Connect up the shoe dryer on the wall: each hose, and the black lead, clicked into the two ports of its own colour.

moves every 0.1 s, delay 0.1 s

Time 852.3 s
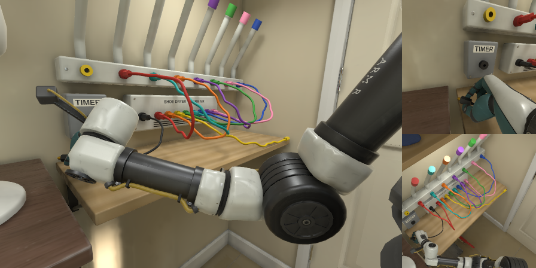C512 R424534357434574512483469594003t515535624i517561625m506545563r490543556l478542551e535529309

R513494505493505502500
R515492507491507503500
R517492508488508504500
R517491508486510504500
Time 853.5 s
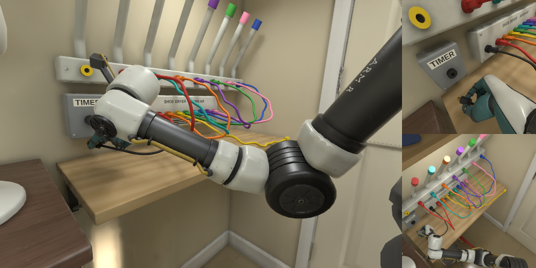C512 R437526364425566502518518597003t516535624i517561625m506545563r490543556l478542551e538526321

R505489502485510505500
R505489502484511505500
R505488503484511505500
R503488503484511504500
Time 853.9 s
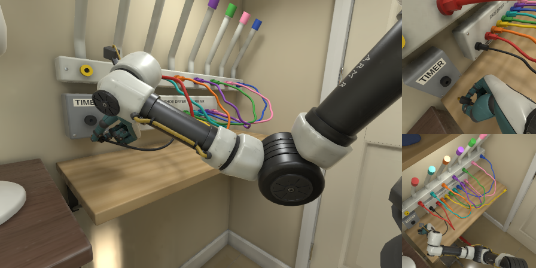C512 R438523365421561500529538588003t516535624i517561625m506545563r490543556l478542551e537523326

R502488503485511504500
R501488502484511504500
R500487502484511505500
R499487503485510505500
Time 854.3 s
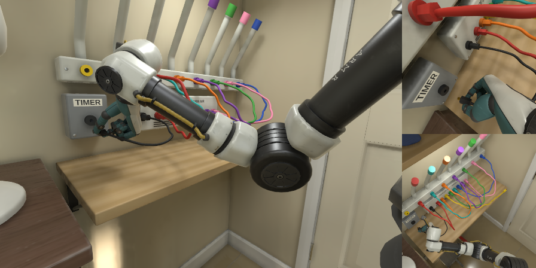C512 R439519366417556500538556573003t516535624i517561625m506545563r490543556l478542551e535519331

R496486505486510504500
R492486507487509504500t503528488
R490490508490507503500
R490494507494504502500
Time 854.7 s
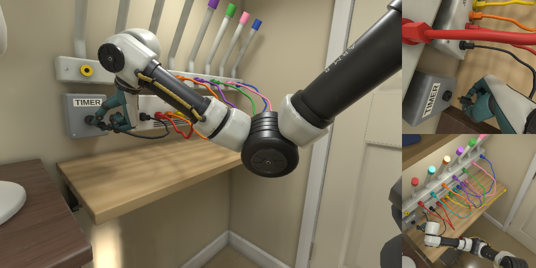C512 R436515369414551501543570557003t515535624i517561625m506545563r490543556l478542551e531514334

R494496505
R497496502
R500497500500500500500
hold
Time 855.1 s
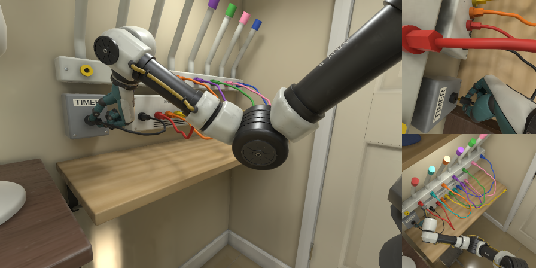C512 R434514371414550501543573553003t514535624i517561625m506545563r490543556l478542551e529513335

hold
hold
R500499499
R499500499
R498500500
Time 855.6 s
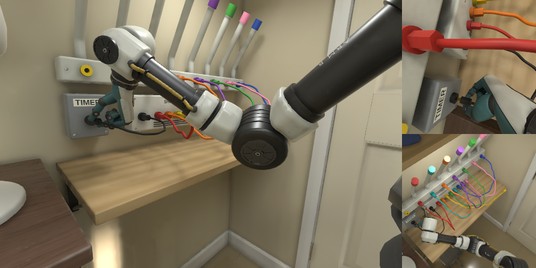C512 R433514371414550501543573553003t514535624i517561625m506545563r490543556l478542551e529513334

R498500500
R498499501
R498498501
R498497502
